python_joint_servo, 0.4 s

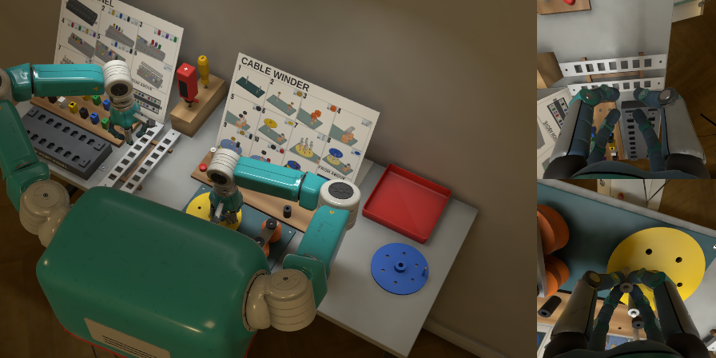R joints 74 19 -76 100 74 -89 42, 352 4 64, -1 0 -100, 62 79 -1, 12, tips 0 -13 123, 13 0 123, 0 13 123, -13 0 122. L joints 88 76 -86 113 -81 78 -94, 421 309 176, -1 0 -100, -85 -53 1, 28, tips 0 21 123, 21 0 123, 0 -21 123, -21 0 123. Torso joints 449. Base. Camera -544 -460 1675, 53 21 -82, 37 -93 1
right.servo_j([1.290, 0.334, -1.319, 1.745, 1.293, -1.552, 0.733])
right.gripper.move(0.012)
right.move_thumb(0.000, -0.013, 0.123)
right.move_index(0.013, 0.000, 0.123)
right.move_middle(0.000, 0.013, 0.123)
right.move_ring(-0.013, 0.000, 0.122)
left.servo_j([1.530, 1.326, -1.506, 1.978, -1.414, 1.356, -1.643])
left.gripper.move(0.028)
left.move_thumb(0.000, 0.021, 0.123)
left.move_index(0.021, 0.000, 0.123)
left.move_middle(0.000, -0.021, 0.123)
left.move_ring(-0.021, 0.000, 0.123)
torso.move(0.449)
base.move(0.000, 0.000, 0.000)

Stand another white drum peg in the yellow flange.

right.servo_j([1.296, 0.337, -1.313, 1.752, 1.300, -1.559, 0.738])
right.gripper.move(0.024)
right.move_thumb(0.000, -0.019, 0.123)
right.move_index(0.020, 0.000, 0.123)
right.move_middle(0.000, 0.020, 0.123)
right.move_ring(-0.020, 0.000, 0.123)
left.servo_j([1.506, 1.004, -1.510, 1.711, -1.463, 1.340, -1.666])
left.move_thumb(0.000, 0.020, 0.123)
